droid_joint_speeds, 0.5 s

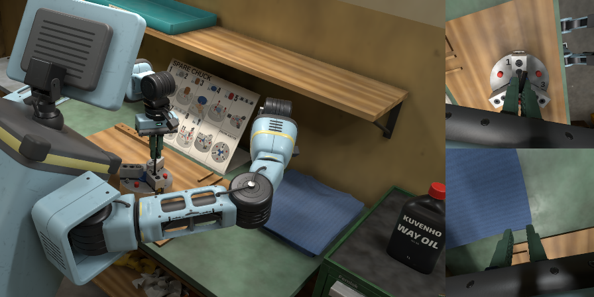R joints 131 42 -83 73 -87 106 -58, 600 -321 162, 0 -1 -100, -100 0 0, 22. L joints 135 5 -80 92 106 -99 -27, 425 -55 181, -1 -3 -100, -90 44 0, 6. Torso joints 355. Base. Camera -377 -901 893, 69 52 -50, 65 -75 11

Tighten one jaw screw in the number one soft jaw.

[0.00, 0.00, 0.00, 0.00, 0.00, 0.00, 0.00, 0.80, -0.02, -0.01, 0.02, -0.01, 0.00, -0.04, -1.09, 1.00, -0.001, 0.000, 0.000, 0.000]
